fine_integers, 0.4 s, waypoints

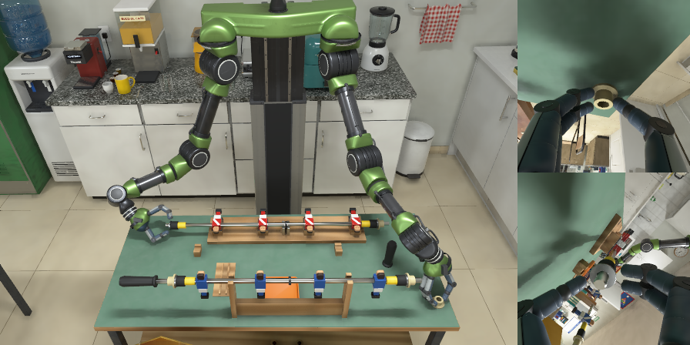R 438 -420 910, 8 98 -19, -66 20 72, 43, tips 0 -31 130, 12 29 131, -12 29 131. L 738 501 873, 42 11 -90, -26 97 0, 25, tips 0 21 145, 12 -21 146, -12 -21 146. Base. Camera 1513 -24 2022, -78 -4 -62, -2 100 -3
43814,-42010,91043,-6853,19845,15788,4268,0,-3054,12967,1151,2926,13055,-1151,2921,13070,73756,50141,87349,-3539,26684,784,2538,0,2123,14511,1152,-2114,14634,-1152,-2136,14607,0,0,0

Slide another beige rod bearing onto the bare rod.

43773,-42716,91066,-6854,19844,15787,4301,0,-3078,12974,1151,2937,13046,-1151,2932,13060,73758,50147,87319,-3540,26685,786,2439,0,2223,14511,1151,-2214,14634,-1151,-1522,14611,6,-1,-2
